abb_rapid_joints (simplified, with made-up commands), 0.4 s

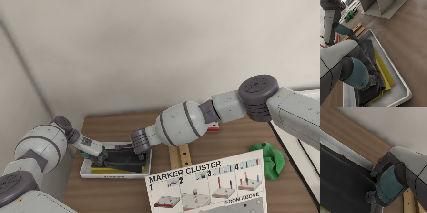R joints 90 -1 -113 73 41 -69 109, 721 222 41, 1 4 -100, 98 -21 0, 44, tips 21 26 153, 30 90 154, 6 90 154. L joints 79 47 -85 52 122 -76 -116, 719 430 44, 7 -1 -100, 30 95 1, 0, tips 19 -53 152, 27 -65 155, 5 -61 153. Torso joints 530. Base. Camera 28 240 931, 73 -14 -66, -24 -97 -6
T_ROB_R: MoveAbsJ [90.4,-1.3,-113.0,73.0,40.9,-68.7,109.0], v10, fine, tool0;
T_ROB_R: g_MoveTo 43.8;
T_ROB_R: Set_thumb [21.1,25.9,153.1];
T_ROB_R: Set_index [30.0,90.0,154.4];
T_ROB_R: Set_middle [5.7,90.3,154.4];
T_ROB_L: MoveAbsJ [78.8,47.3,-84.8,52.4,122.0,-76.2,-115.8], v10, fine, tool0;
T_ROB_L: g_MoveTo 0.0;
T_ROB_L: Set_thumb [19.1,-53.1,152.1];
T_ROB_L: Set_index [27.4,-64.6,154.7];
T_ROB_L: Set_middle [5.1,-60.7,153.2];
Set_torso [530.3];
Set_base [0.0,0.0,0.0];

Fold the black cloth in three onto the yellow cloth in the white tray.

T_ROB_R: MoveAbsJ [89.0,-1.0,-111.3,72.6,39.4,-69.4,107.9], v20, fine, tool0;
T_ROB_R: g_MoveTo 44.2;
T_ROB_R: Set_thumb [21.2,26.4,153.1];
T_ROB_R: Set_index [30.0,90.4,154.3];
T_ROB_R: Set_middle [5.8,90.5,154.3];
T_ROB_L: MoveAbsJ [78.7,47.1,-84.8,52.0,122.0,-76.3,-116.0], v10, fine, tool0;
T_ROB_L: g_MoveTo 0.1;
T_ROB_L: Set_thumb [23.9,-73.8,143.4];
T_ROB_L: Set_index [28.4,-48.1,147.8];
T_ROB_L: Set_middle [6.0,-55.0,150.1];
